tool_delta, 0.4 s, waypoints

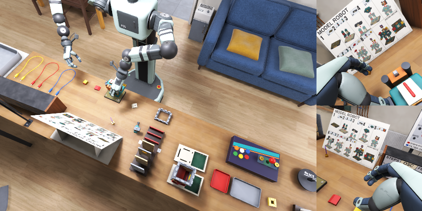R -471 952 767, 53 82 -22, -40 1 -92, 36, tips 13 15 105, 19 64 105, 5 63 106, -8 34 55. L -218 989 598, -22 97 10, 32 -3 95, 63, tips 13 -2 105, 20 -78 106, 6 -78 105, -8 -34 55. Base. Camera 1154, 5 89 45, 100 -6 0

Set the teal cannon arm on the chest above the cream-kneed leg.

R500499500500500500501t500500500i500501500m500500500r500500500 L503500489502500500501t499500500i500501500m500500500r500500500 B500500500
